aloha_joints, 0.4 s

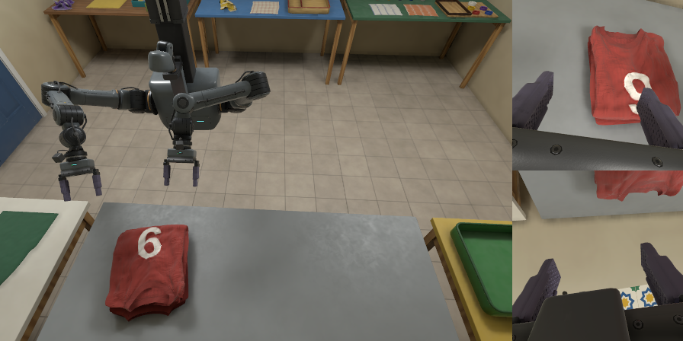R joints 136 51 -113 100 -58 0 -51, 641 -267 1118, 75 17 -64, -22 97 0, 94. L joints 138 22 -107 103 -71 -5 -12, 588 71 1117, 76 -4 -65, -5 -100 0, 94. Torso joints 234. Base. Camera 1224 348 1937, -65 0 -76, 0 100 0
[2.401, 0.390, -1.866, 1.797, -1.235, -0.095, -0.210, 1.00, 2.376, 0.892, -1.971, 1.737, -1.008, 0.006, -0.896, 1.00, 0.234, 0.000, 0.000, 0.000]

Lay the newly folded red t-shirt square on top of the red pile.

done
